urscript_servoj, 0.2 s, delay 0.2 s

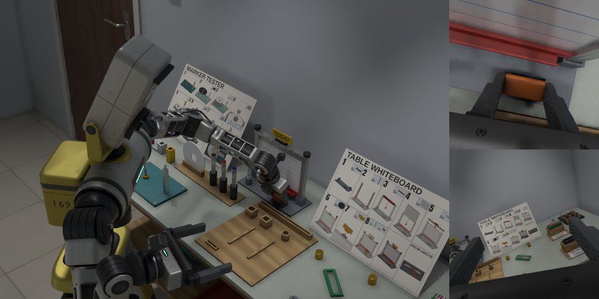R joints 12 39 52 139 -84 82 2, 345 -298 480, 81 58 -7, 57 -82 -10, 110. L joints 34 61 -53 85 -139 67 78, 474 474 32, 28 34 -90, 77 -64 0, 49. Torso joints 442. Base. Camera 468 -1180 1310, -10 83 -55, 99 13 2
servoj([0.2168, 0.6797, 0.9115, 2.4283, -1.4578, 1.4393, 0.0418]) # right
rq_move(0) # right
servoj([0.5982, 1.0662, -0.9191, 1.4852, -2.4323, 1.1675, 1.3610]) # left
rq_move(142) # left
set_torso([0.442])
set_base([0.000, 0.000, 0.0000])

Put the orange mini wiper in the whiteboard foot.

servoj([0.2171, 0.6800, 0.9103, 2.4283, -1.4586, 1.4388, 0.0421]) # right
servoj([0.5927, 1.0523, -0.9236, 1.4656, -2.4427, 1.1529, 1.3612]) # left
rq_move(160) # left
